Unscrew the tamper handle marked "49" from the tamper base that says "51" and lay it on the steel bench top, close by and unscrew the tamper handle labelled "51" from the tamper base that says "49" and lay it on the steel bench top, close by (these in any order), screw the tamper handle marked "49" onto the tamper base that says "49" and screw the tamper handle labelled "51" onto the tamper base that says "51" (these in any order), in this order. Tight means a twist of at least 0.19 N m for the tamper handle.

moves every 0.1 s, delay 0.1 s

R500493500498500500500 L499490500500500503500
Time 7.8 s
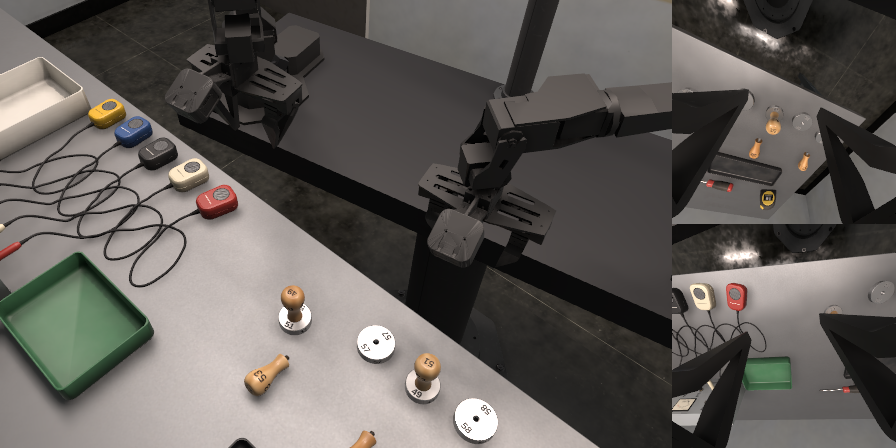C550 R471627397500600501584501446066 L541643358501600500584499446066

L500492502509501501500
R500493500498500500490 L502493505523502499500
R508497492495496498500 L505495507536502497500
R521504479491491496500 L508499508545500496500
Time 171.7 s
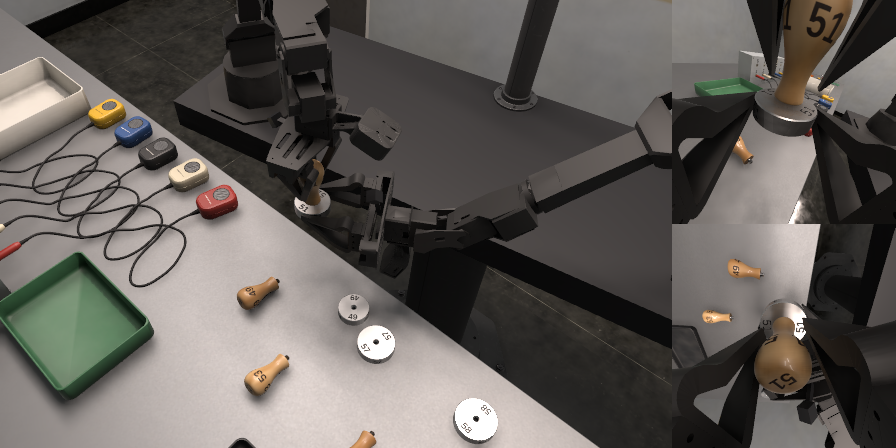C550 R490638381501600497530503595037 L488646383403503522522501597051

R499479501494422503500
R499479501494421503500
R499480501494421503500
R499480501494421503500
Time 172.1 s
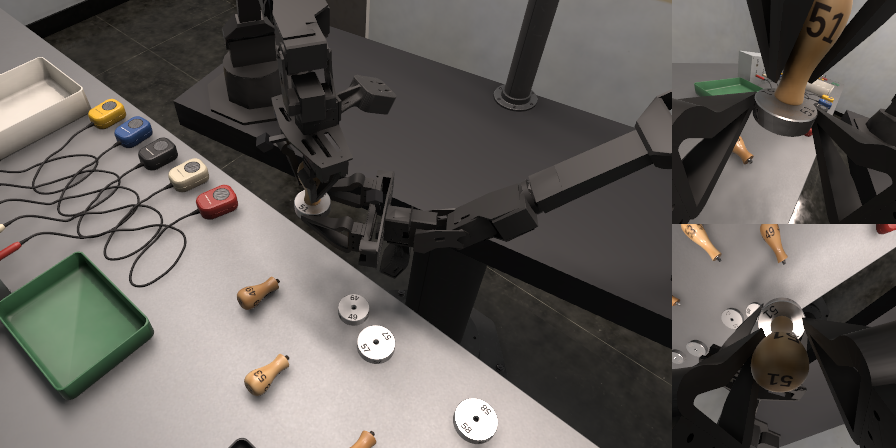C550 R490638381501600497436503577037 L488646383403503522522501597051

R499480501494422503500
R499481501494426503500
R499481501494446502500
R499481501494470500500
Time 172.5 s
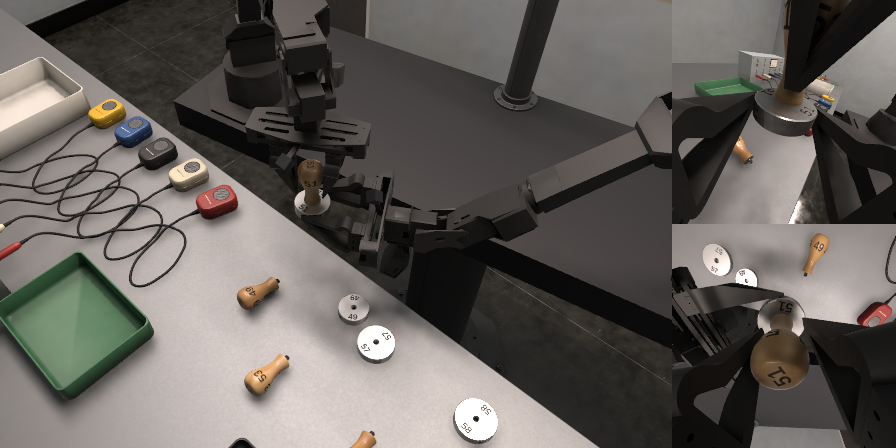C550 R490638381501600496400501506037 L488646383403503522522501597051

hold
hold
R502485499497498499500
R504489498499498500500
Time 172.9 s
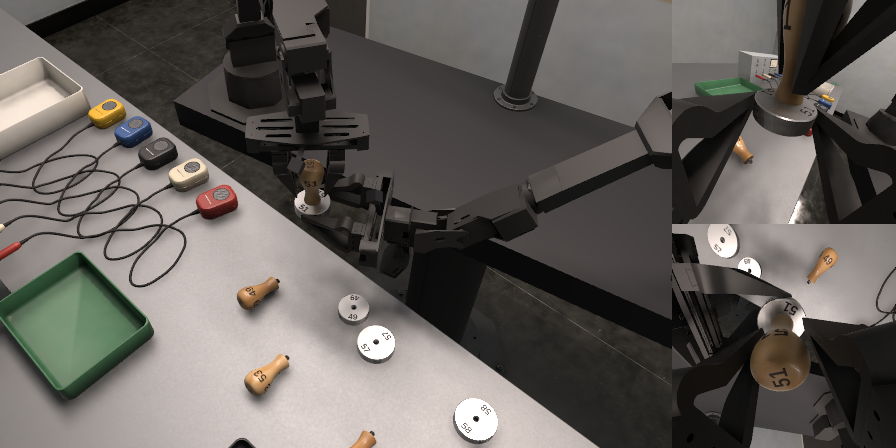C550 R490638381501600496400501496037 L488646382403503522522501597051

R504490498
R504493498500499500463
hold
hold
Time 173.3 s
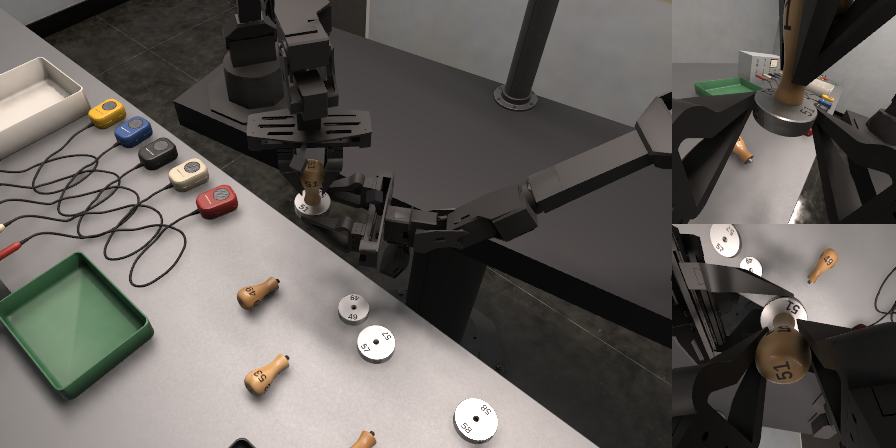C550 R491637381501600497400500495026 L488646382403503522522501597051

R502495499
R502495499499504499500
R502495499499524499500
R501495499499549498500
R501494499499568497500
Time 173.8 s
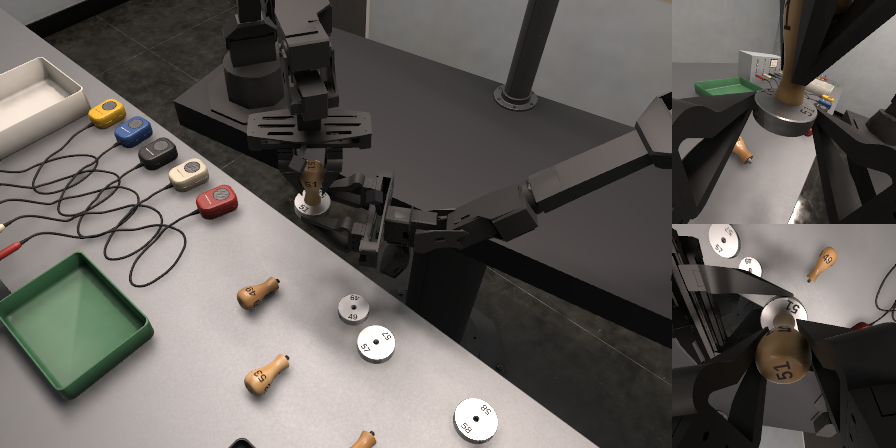C550 R491637381501600497400501501026 L488646382403503522522501597051

R501494499499577497500
R501494499499579497500
R500494499499580497500
R500494499499579497500
